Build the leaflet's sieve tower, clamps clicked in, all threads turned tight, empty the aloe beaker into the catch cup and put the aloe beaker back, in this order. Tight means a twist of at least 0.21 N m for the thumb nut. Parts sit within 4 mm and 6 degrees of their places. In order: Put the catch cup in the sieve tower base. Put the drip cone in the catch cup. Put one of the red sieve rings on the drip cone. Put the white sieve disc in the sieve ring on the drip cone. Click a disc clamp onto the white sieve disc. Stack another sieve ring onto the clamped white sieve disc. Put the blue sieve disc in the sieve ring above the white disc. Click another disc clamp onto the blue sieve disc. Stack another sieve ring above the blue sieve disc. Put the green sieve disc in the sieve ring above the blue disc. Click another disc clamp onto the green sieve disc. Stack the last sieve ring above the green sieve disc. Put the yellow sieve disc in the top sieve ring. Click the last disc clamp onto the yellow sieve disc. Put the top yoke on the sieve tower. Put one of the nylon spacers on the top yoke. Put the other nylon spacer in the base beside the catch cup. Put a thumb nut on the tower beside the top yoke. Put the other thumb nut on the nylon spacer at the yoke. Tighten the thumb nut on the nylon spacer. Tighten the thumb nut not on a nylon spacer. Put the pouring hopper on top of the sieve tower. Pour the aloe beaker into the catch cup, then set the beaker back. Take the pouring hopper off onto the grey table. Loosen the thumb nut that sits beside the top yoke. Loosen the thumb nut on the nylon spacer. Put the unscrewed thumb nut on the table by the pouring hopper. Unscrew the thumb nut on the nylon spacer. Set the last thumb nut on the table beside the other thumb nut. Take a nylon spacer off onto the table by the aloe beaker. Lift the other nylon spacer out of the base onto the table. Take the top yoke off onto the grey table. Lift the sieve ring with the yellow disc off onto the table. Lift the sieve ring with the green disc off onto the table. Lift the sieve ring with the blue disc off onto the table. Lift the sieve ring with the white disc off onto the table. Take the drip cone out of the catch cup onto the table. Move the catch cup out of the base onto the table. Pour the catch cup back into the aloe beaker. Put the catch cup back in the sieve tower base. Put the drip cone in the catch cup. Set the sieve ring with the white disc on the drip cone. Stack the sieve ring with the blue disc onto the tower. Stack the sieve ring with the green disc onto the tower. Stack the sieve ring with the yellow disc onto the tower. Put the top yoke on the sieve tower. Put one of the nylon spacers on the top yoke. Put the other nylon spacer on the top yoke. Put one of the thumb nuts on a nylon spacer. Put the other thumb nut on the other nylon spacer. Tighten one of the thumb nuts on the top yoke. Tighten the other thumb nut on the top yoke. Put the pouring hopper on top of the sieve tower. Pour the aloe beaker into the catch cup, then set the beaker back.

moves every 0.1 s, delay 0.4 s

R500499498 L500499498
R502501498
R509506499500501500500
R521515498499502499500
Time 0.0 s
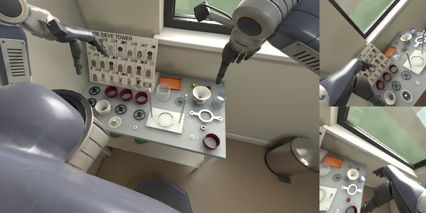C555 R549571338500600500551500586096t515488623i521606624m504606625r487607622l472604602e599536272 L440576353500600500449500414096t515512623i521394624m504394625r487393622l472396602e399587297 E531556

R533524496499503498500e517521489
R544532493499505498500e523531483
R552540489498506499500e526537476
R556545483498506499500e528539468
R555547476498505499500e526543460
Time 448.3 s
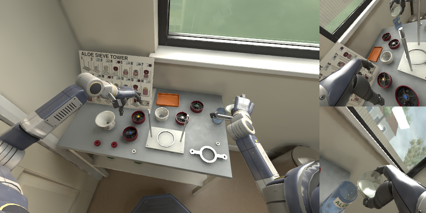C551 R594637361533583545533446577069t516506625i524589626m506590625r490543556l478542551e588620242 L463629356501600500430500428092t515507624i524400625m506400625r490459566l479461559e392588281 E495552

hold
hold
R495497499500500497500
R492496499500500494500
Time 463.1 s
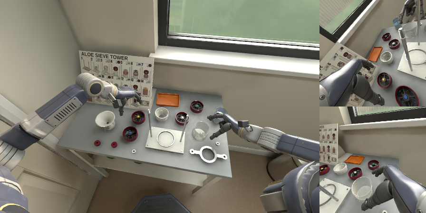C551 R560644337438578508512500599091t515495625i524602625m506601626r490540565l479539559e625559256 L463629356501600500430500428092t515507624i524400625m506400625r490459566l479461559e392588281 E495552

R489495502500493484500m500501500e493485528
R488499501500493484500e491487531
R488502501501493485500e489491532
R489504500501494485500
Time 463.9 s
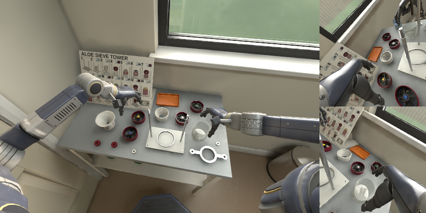C551 R553641339480598501490497599092t515493624i524600626m506601625r490540566l478539560e620547275 L463629356501600500430500428092t515507624i524400625m506400625r490459566l479461559e392588281 E495552

hold
hold
R500499499500500500500
hold
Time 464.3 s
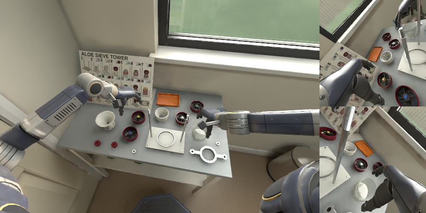C551 R551643339498600500482500598092t515493624i524600626m506601625r490540566l478539560e615545286 L463629356501600500430500428092t515507624i524400625m506400625r490459566l479461559e392588281 E495552

hold
hold
Re505514493
Re511527484
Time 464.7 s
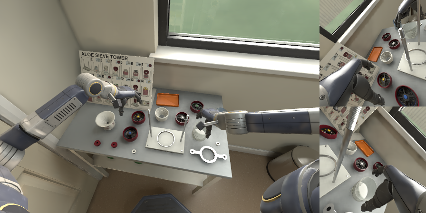C551 R550643339500600500482500598092t515493624i524600626m506601625r490540566l478539560e614545288 L463629356501600500430500428092t515507624i524400625m506400625r490459566l479461559e392588281 E495552

Re512533480
Re510536478
Re507540477
Re504540477
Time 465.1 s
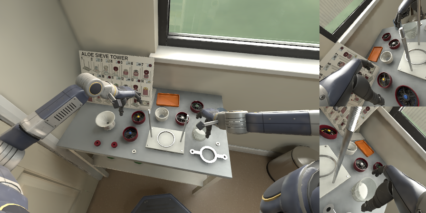C551 R550643339500600500482500598092t515493624i524600626m506601625r490540566l478539560e615547287 L463629356501600500430500428092t515507624i524400625m506400625r490459566l479461559e392588281 E495552

Re500542477
Re496544476
Re492543477
Re488542478
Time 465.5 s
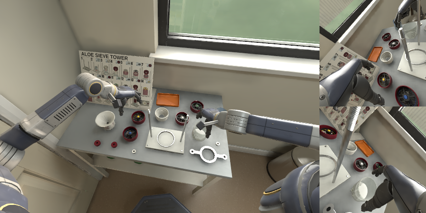C551 R550643339500600499482501598092t515493624i524600626m506601625r490540566l478539560e620563277 L463629356501600500430500428092t515507624i524400625m506400625r490459566l479461559e392587281 E495552

Re484543478
Re480543479
Re482532485
hold
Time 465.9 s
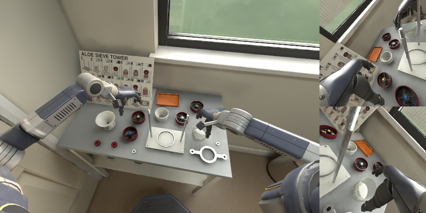C551 R550643339500600499481501598092t515493624i524600626m506601625r490540566l478539560e618581266 L463629356501600500430500428092t515507624i524400625m506400625r490459566l479461559e392588281 E495552

hold
R500508499
R500516499
R500518499
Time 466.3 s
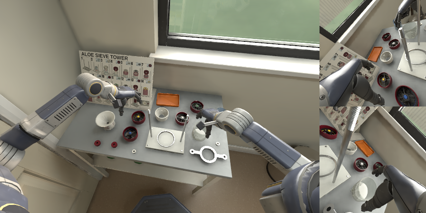C551 R550643339500600499481501598092t515493624i524600626m506601625r490540566l478539560e611598257 L463629356501600500430500428092t515507624i524400625m506400625r490459566l479461559e392588281 E495552

R499515499
R499509499
hold
hold
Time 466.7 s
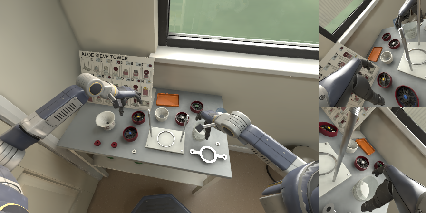C551 R550648339500600499481501598092t515493624i524600626m506601625r490540566l478539560e610600256 L463629356501600500430500428092t515507624i524400625m506400625r490459566l479461559e392588281 E495552

hold
R500500499t500509500i500492500m500491500
Rt500512500i500489500m500488500
Ri500490500m500489500
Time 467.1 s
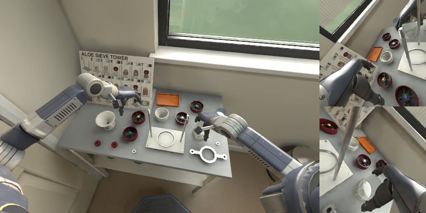C551 R550651339500600499481500598092t515493624i524600626m506601625r490540566l478539560e609602255 L463629356501600500430500428092t515507624i524400625m506400625r490459566l479461559e392588281 E495552

R500500499t500503500i500501500m500498500l500500499
Rt500508501i500499500m500497500r500500498l500500498
Rt500514500i500495500m500494499r500500497l501500497
Rt500515500
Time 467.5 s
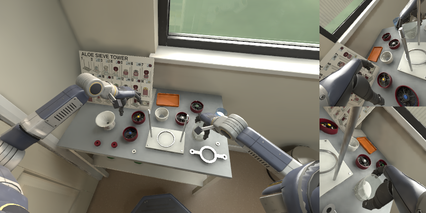C551 R550651339500600499481501598074t515503625i524591626m506592625r490540566l478539560e609602255 L463629356501600500430500428092t515507624i524400625m506400625r490459566l479461559e392588281 E495552

Ri499494500m500491499r500500497l501501497
R500498499t501514499i499493500r500500497
R500496499l501501498
R500494499r500500497l500500498
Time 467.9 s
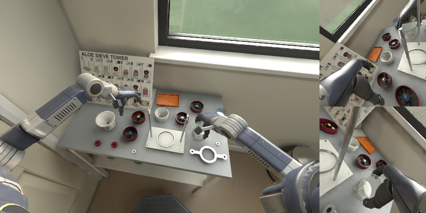C551 R550652339500600499481501598070t515505625i524590626m506591625r490540564l479539558e609602255 L463629356501600500430500428092t515507624i524400625m506400625r490459566l479461559e392588281 E495552

R499492499
R498487500t500514500r500501497l500500498
R496481503
R490473509500501500500r500501498l500501498
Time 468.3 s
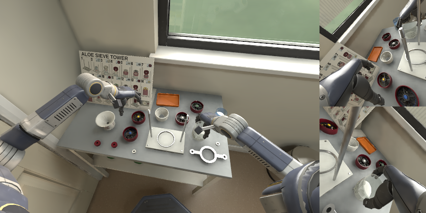C551 R550651339500600499481501598070t515505624i524590626m506590625r490540561l479540555e609602255 L463629356501600500430500428092t515507624i524400625m506400625r490459566l479461559e392588281 E495552

R483465515500502500500
R478459518r499501498e494491547
R474459519501502499500e492486553
R466465517501502500500l500501499e484487554
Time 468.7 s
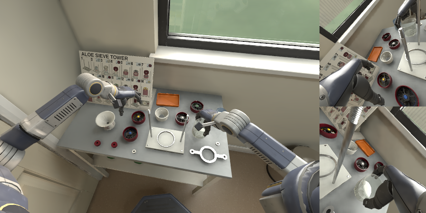C551 R549644340500600499482501598070t515505624i524590625m506590625r490541558l479540553e609600258 L463629356501600500430500428092t515507624i524400625m506400625r490459566l479461559e392588281 E495552

R459475513500502500500e477490552
R453490506500502500500e470495546
R449504500501502500500e465501538
R449515493501502500500e464507529
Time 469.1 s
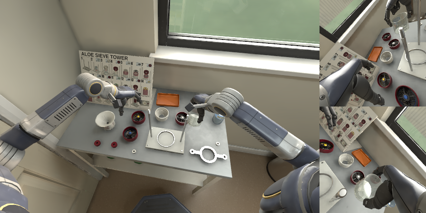C551 R538627348500600500485500599070t515505624i524590625m506590625r490542556l478541552e607596276 L463629356501600500430500428092t515507624i524400625m506400625r490459566l479461559e392588281 E495552

R453521488500502500500e465511520
R462525481e472514509
R474526474500501500500e481515499
R491525469e496516488
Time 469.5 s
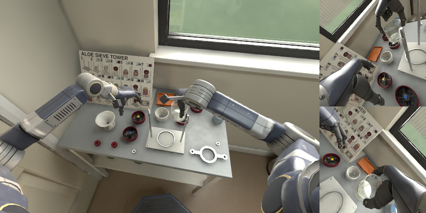C551 R518625350500600500488500599070t515505624i524590625m506590625r490542556l478542551e595594296 L463629356501600500430500428092t515507624i524400625m506400625r490459566l479461559e392588281 E495552

R505522466e508515480
R509516472e511511481
R507510481e508506487
R504505490500500500500e504502494
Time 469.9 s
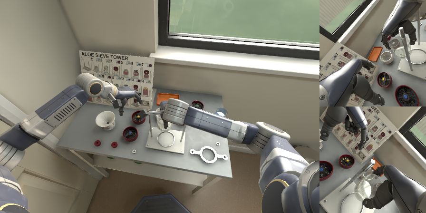C551 R504636341500600500490500599070t515505624i524590625m506590625r490542556l478542551e583600300 L463629355501600500430500428092t515507624i524400625m506400625r490459566l479461559e392588281 E495552

hold
hold
hold
hold
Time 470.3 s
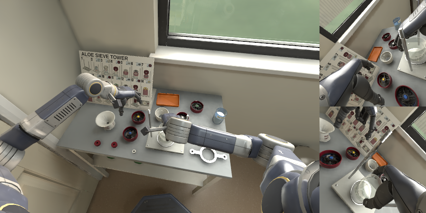C551 R506643331500600500490500600070t515505624i524590625m506590625r490542556l478542551e586605293 L463629356501600500430500428092t515507624i524400625m506400625r490459566l479461559e392588281 E495552

hold
hold
R501500500
hold
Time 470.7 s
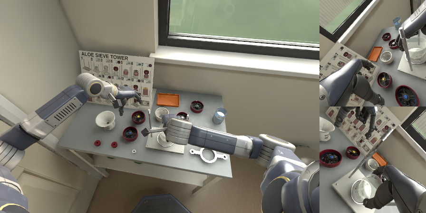C551 R507643331500600500490500600070t515505624i524590625m506590625r490542556l478542551e586605293 L463629356501600500430500428092t515507624i524400625m506400625r490459566l479461559e392588281 E495552

hold
hold
R499501498
R498504496
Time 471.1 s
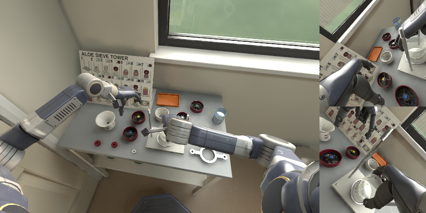C551 R507643331500600500490500600070t515505624i524590625m506590625r490542556l478542551e586605293 L463629356501600500430500428092t515507624i524400625m506400625r490459566l479461559e392588281 E495552

R499506497
R500506498
R501506499
R501506499
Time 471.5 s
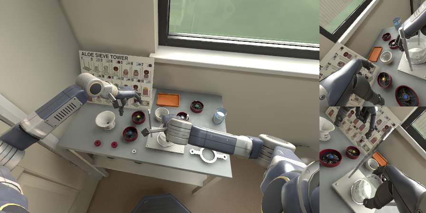C551 R506643331500600500490500600070t515505624i524590625m506590625r490542556l478542551e586605293 L463629356501600500430500428092t515507624i524400625m506400625r490459566l479461559e392588281 E495552

R500505499
R500504499
R500502499
hold
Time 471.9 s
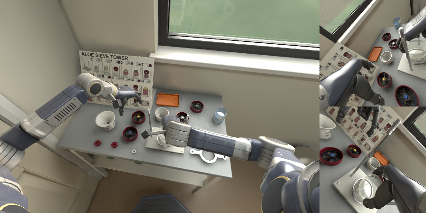C551 R506646331500600500490500600070t515505624i524590625m506590625r490542556l478542551e586606291 L463629356501600500430500428092t515507624i524400625m506400625r490459566l479461559e392588281 E495552

hold
hold
hold
Rt499507500i500497500m500496500
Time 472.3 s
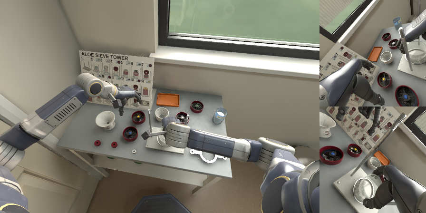C551 R506648331500600500490500600070t515505624i524590625m506590625r490542556l478542551e586607291 L463629356501600500430500428092t515507624i524400625m506400625r490459566l479461559e392588281 E495552

R500499499t500501500i500500501m500499500
R500497499t500498500i500502500m500502500
R500493499t500497500i500503500m500503500
R501482499t500496500i500504500m500504500
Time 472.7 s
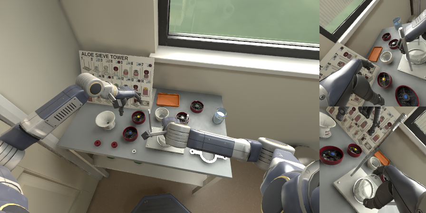C551 R506648331500600500490500600070t515505624i524590625m506590625r490542556l478542551e586607291 L463629356501600500430500428092t515507624i524400625m506400625r490459566l479461559e392588281 E495552

R500471500500498500500t500492500i500507500m500507500r500499502l500499501e498491512
R495464508500493500500i500506500r501497503l501497503e498484520
R490463516500487500500t500495500r500499506l500499504e498479523 L502499500
R489468524500485500500l500499503 L508499502500501500500
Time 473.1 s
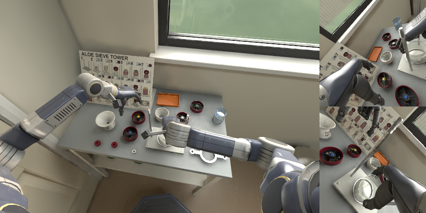C551 R506646331500600500490500600075t515502624i524592626m506593625r490542556l478542551e586606291 L463629356501600500430500428092t515507624i524400625m506400625r490459566l479461559e392588281 E495552

R494475528500485500500r500500503l500501504 L516500504
R508483527501485501500r500500502l501499504 L530500509500502501500
R524489524501486501500r500500502l501499504 L542501513500502501500
R533497519500487501500r500500502 L549505515500502500500e532495531
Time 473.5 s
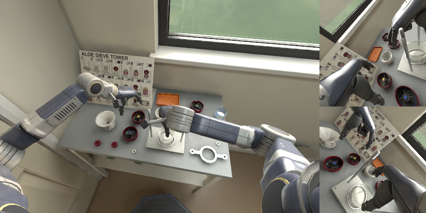C551 R503631336500600500477500597089t515495624i524599626m506599625r490540560l478540554e585600298 L464629356501600500430500429092t515507624i524400625m506400625r490459566l479461559e392588281 E495552

R536503515500487500500r500500502 L550510515501503500500e535496529
R534508511501487500500r500500502 L547517514501503500500e538501524
R532512508501487500500 L541525512501502500500e537506518
R529515505500488500500 L529534506501502500500e530511509
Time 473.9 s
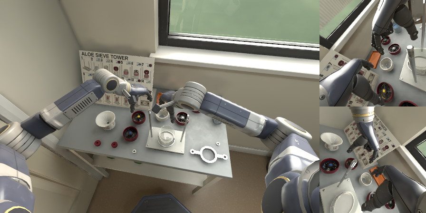C551 R508624347500600500456500590090t515494624i524599626m506599625r490540563l479539559e591593300 L478630361500600499428500431092t515507624i524400625m506400625r490459566l479461559e400587290 E495552

R528517504500488500500 L518539501501502500500e521515501
R526518503500488500500 L509533498e513513498
R525518502500489500500 L504522497500501500500
R525519501500490500500 L501510498
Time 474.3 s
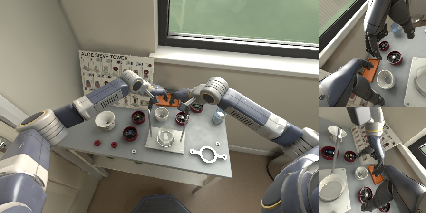C551 R523629352500600500440500580090t515494624i524599626m506599625r490540566l479539559e602591290 L497638367500600500425499434092t515507624i524400625m506400625r490459566l479461559e415586301 E495552

R526520502500491499500
R522517502e503501492
R516512501501498500500e502501494
R508506500
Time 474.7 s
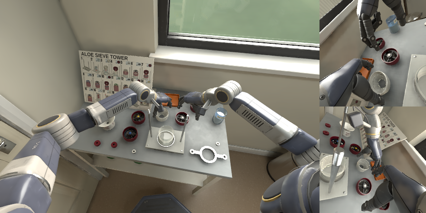C551 R534637354499600500427500568090t515494624i524599626m506599625r490540566l479539559e607592281 L501651367499600500424499435092t515507624i524400625m506400625r490459566l479461559e422591301 E495552

R502501499
hold
hold
L499499499
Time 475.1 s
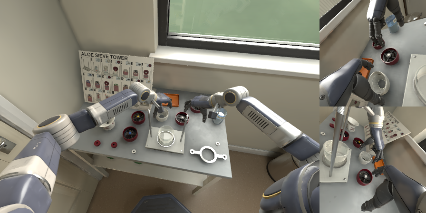C551 R543644355500600500423500563090t515494624i524599626m506599625r490540566l479539559e609593277 L501651367499600500424499435092t515507624i524400625m506400625r490459566l479461559e422592301 E495552

hold
R498499499
hold
R498499499
